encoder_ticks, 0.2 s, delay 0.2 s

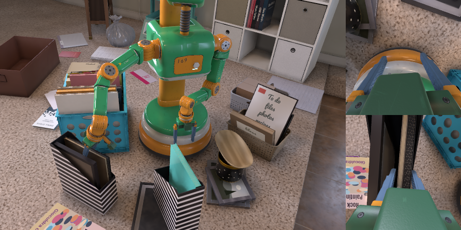R joints 83 60 -124 53 94 -72 134, 285 -484 268, -31 -27 -91, -67 75 1, 35. L joints 8 -7 -55 90 2 -100 56, 226 -31 184, 0 0 -100, 0 -100 0, 80. Torso joints 252. Camera 1236 -441 1159, -76 26 -60, 29 95 4
2992,2736,634,2656,3112,1230,3573,35,2134,1965,1420,3069,2072,910,2683,80,252

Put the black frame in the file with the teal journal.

3080,2762,643,2728,3076,1152,3603,35,2134,1965,1420,3069,2072,911,2683,80,252
